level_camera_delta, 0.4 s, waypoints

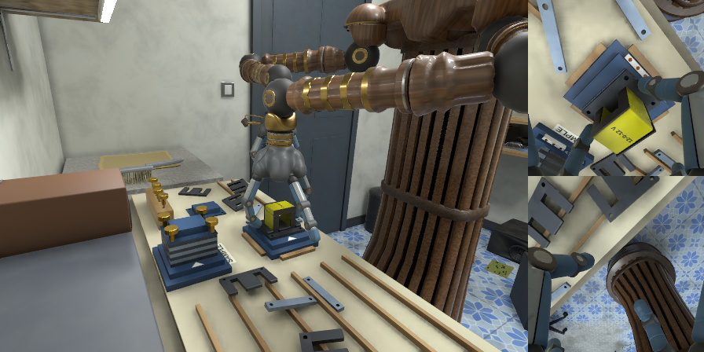R 45 276 960, 0 100 0, 87 0 48, 88, tips 0 -53 179, 146 0 158, 0 54 179, -145 0 159. L 39 318 668, 0 100 0, 87 0 49, 89, tips 0 54 179, 145 0 158, 0 -54 179, -145 0 158. Camera 391, 1 31 95, 100 -2 0

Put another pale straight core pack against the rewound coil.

R499500500501500500501t500500500i501500499m500501500r498500499 L500496500500501500499t500499500i500500500m500501500r500500500
